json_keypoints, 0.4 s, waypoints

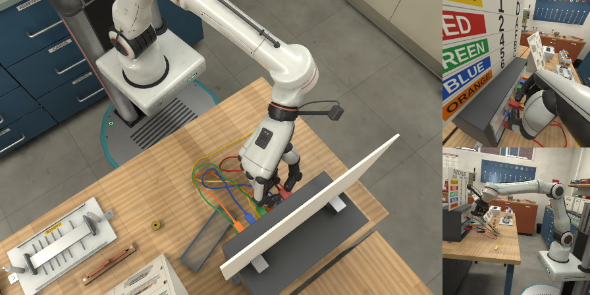R 751 -89 140, 48 -6 -87, -9 -100 2, 6, tips 24 47 154, 26 86 157, 9 62 97, -14 59 83, -32 58 76. Base. Camera 839 -335 955, -31 26 -91, 71 70 -4
{"arm": {"points": [692.6, -81.7, 245.1, 751.7, -76.3, 140.0, 749.5, -102.0, 140.6], "thumb": [24.2, 46.9, 154.4], "index": [25.6, 85.9, 156.8], "middle": [9.0, 62.1, 96.6], "ring": [-14.1, 58.8, 83.3], "little": [-31.6, 58.3, 75.8]}, "base": [0.0, 0.0, 0.000]}

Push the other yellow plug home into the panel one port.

{"arm": {"points": [690.7, -81.1, 247.6, 749.8, -75.9, 142.6, 747.7, -101.1, 143.2], "thumb": [24.3, 47.0, 154.4], "index": [25.6, 85.3, 156.8], "middle": [9.0, 61.5, 104.4], "ring": [-14.0, 57.2, 92.3], "little": [-30.1, 54.6, 82.0]}, "base": [0.1, -0.1, 0.000]}
